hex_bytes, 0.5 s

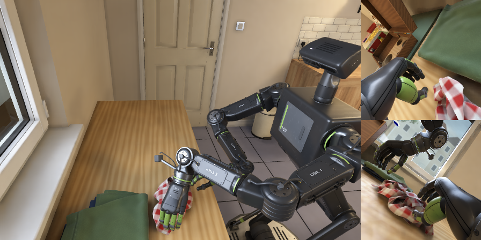R 104 704 671, -76 63 -17, -61 -78 -14, 32, tips 15 23 124, 21 71 125, 4 70 125, -13 71 122, -28 73 109. L -1 690 504, -1 100 0, 37 0 93, 24, tips 16 -31 122, 21 -67 124, 4 -72 124, -12 -72 122, -27 -74 109. Base. Camera 1574, 3 51 86, 100 -5 0

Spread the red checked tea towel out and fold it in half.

7FC8408EC7F48047FEA9B80080080080080080080080080080080080080080080081A8049267F67F66CCAAD7F486381B8007D680F800812803800800800800800800800800800
